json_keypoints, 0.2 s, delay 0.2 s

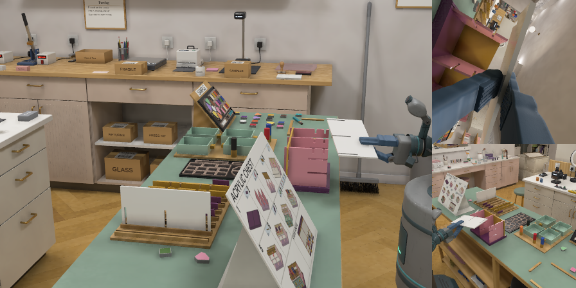R 294 -312 1005, 95 31 8, -14 18 97, 4. Base. Camera 203 1395 1522, 30 -91 -30, -95 -31 -1
{"arm": {"points": [180.7, -349.3, 995.5, 296.0, -314.0, 992.9, 292.6, -309.6, 1016.6]}, "base": [0.0, 0.0, 0.000]}

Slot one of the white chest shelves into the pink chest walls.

{"arm": {"points": [169.8, -339.8, 929.4, 288.9, -324.2, 921.3, 288.5, -323.7, 941.3]}, "base": [-0.1, 0.2, 0.000]}
